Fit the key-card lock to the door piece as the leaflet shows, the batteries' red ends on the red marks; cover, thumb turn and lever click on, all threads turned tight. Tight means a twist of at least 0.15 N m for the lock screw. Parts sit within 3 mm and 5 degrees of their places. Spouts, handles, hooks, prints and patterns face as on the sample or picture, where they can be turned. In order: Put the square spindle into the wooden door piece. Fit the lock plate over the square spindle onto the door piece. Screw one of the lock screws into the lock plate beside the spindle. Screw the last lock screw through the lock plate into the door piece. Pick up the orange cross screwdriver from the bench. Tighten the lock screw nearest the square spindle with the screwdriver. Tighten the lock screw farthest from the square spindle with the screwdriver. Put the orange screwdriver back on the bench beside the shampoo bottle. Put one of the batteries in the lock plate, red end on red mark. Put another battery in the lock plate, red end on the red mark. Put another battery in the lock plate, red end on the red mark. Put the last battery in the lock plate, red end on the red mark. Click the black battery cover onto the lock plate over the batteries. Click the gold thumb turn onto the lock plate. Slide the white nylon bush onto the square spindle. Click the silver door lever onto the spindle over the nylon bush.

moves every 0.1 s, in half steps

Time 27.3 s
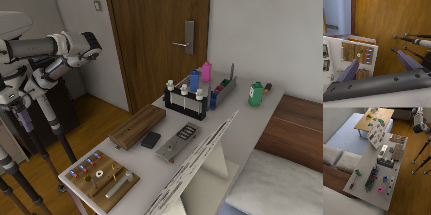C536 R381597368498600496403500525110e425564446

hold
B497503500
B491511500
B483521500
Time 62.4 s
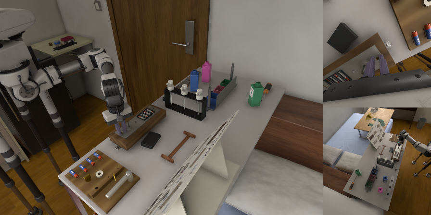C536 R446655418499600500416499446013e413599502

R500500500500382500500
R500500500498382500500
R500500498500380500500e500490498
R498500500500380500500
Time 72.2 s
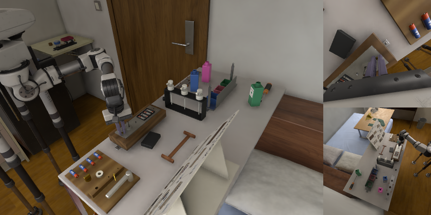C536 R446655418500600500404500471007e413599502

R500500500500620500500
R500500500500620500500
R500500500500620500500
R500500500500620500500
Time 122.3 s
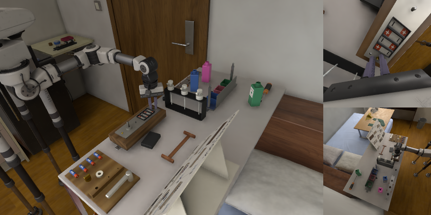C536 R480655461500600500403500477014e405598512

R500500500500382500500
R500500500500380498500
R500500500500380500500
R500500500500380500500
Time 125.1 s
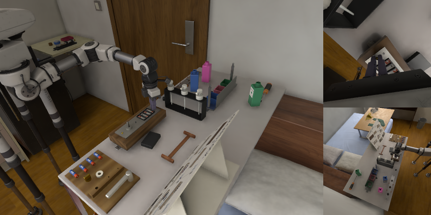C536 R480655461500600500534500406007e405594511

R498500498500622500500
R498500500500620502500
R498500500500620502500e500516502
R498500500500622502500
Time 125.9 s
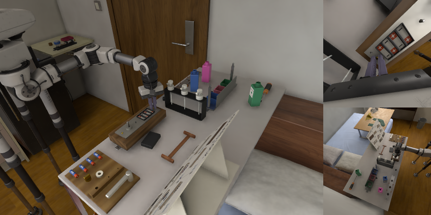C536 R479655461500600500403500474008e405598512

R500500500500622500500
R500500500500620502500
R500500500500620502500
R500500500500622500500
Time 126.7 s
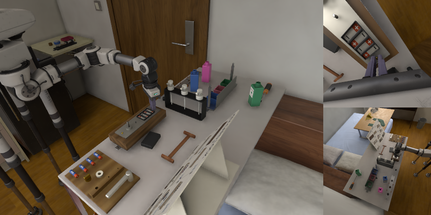C536 R479655461500600500461500592008e405599512

hold
hold
hold
R500500500500522500500
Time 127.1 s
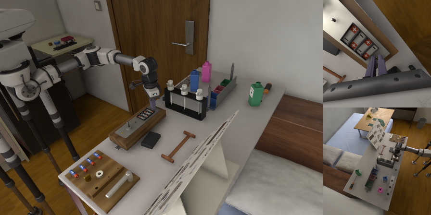C536 R479655461500600500465500594007e405599512

R500500500500542500500e500508500
R500500500500556500500
R500500500500554500500
R500500500500536500500
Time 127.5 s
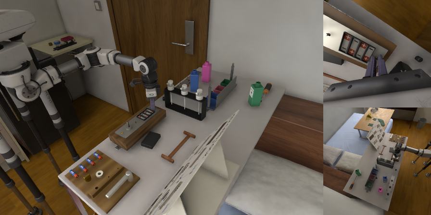C536 R479655461500600500492500600007e405601512

hold
hold
hold
R500500500500514500500
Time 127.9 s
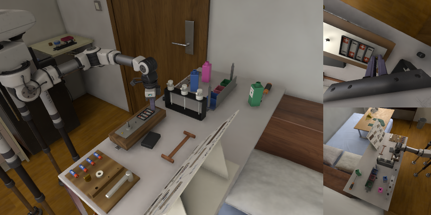C536 R479655461500600500503500600007e405601512

R500500500500528500500
R500500500500546500500
R500500500500556500500
R500500500500552500500
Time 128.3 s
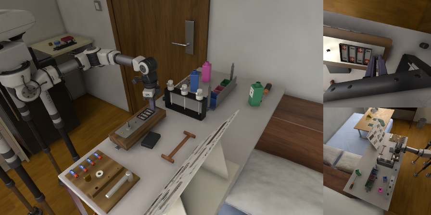C536 R479655461500600500530500596007e405601512

R500500500500538500500
R500500500500522500500
hold
hold
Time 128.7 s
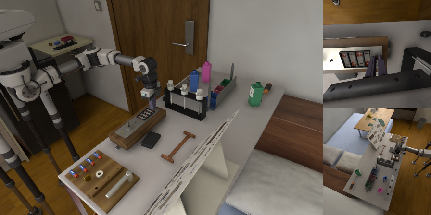C536 R479655461500600500546500589007e405601512

hold
R500500500500500500510
R500500500500500500507
hold
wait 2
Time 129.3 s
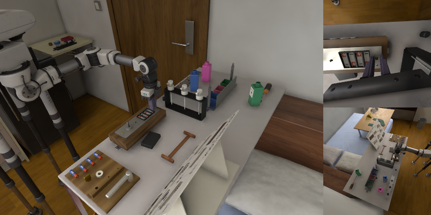C536 R479655461500600500547500588014e405601512

hold
R500500498500488500500
R500500498500466500500
R500500498500436500500
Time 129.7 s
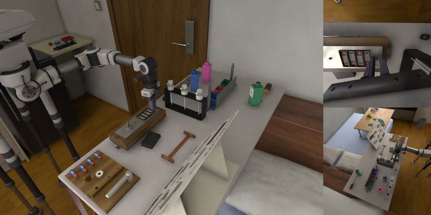C536 R479655461500600500538500592013e405601512

R502500500500406500500
R502500500500386500500
R502500500500380500500
R502500500498380500500
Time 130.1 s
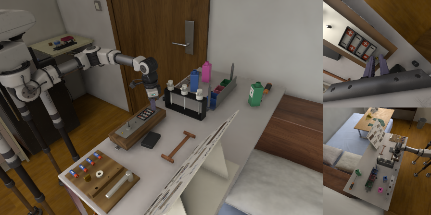C536 R480655461500600500469500595014e405600512

R500500500498380498500
R500500500500380500500
R500500500500380500500
R500500500500380500500e502498498
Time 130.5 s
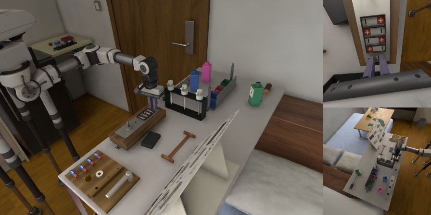C536 R480655461500600500409500541014e405598512

R500500500500380500500
R500498500500380500500
R500500500500380500500
R500500500500380500500
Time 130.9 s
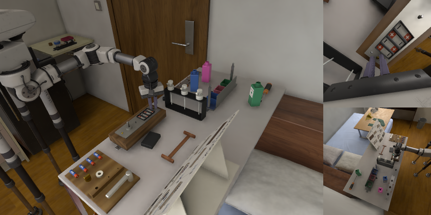C536 R480655461500600500408500461014e405597512

R500500500500380500500
R500500500500380500500
R500500500500380500500
R500500498500380500500
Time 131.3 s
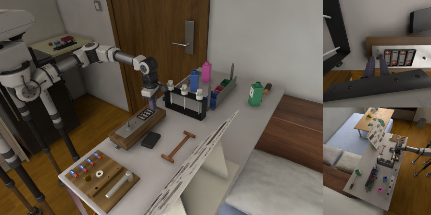C536 R480655461500600500466500406014e405595511

R498498498500380500500
R498500498500392500486
R498500498500414500500
hold
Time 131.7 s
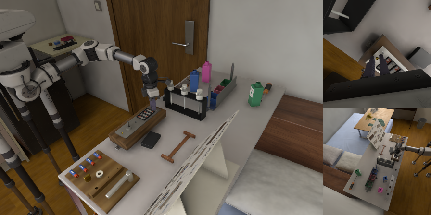C536 R480655461500600500532500405014e405592511

R500500500500508500500
R500500500500556500500
R500500500500590500500
R500500500500608500500
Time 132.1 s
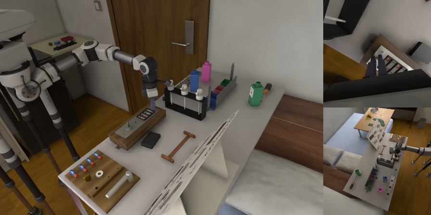C536 R479655461500600500521500402007e405593511

R500500500500616500500
R500500500500618500500e502520502
R500500500500618500500
R500500498500616500500
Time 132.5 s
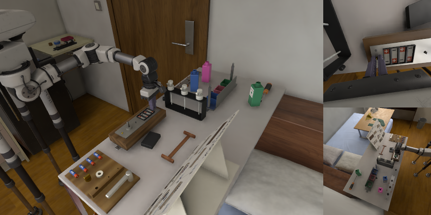C536 R479655461500600500437500422007e405596512

R500500500500616500500
R500500500500618500500
R500500500500618502500
R500500500500618502500
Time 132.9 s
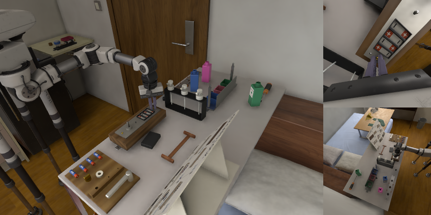C536 R479655461500600500400500491007e405597512

R500500500500618500500
R500500500500606500500
R500500500500584500500
R500500500500554500500
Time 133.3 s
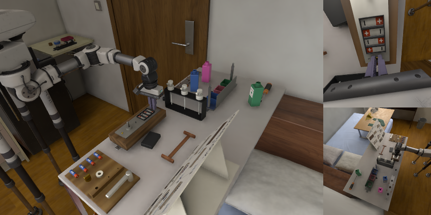C536 R479655461500600500418500558007e405599512

R500500500500526500500
hold
hold
R500500500500500500510
R500500500500500500507
